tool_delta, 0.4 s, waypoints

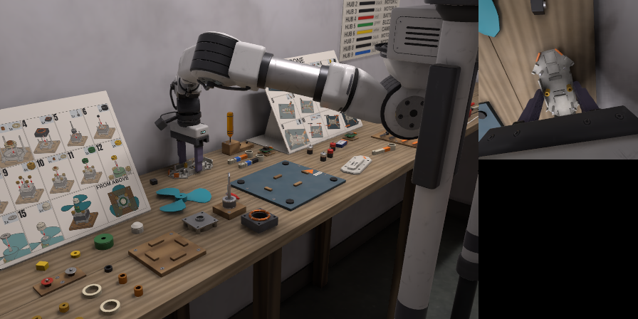R -141 483 1214, -1 100 0, -73 0 68, 57. Base. Camera 504, 0 36 93, 100 0 0

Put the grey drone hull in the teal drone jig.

R497492446500500512494 B500500500
